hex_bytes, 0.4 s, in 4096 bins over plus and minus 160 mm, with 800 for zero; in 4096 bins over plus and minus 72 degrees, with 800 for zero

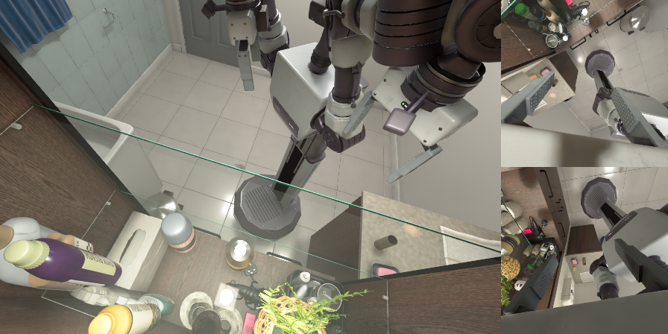R 40 348 479, 24 97 -5, 16 1 99, 104. L 249 309 232, 0 100 0, -47 0 88, 104. Camera 631, 8 86 51, 100 -10 0

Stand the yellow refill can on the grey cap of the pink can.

7AE5A2A1382565DC900007F87FF7FF800800800000
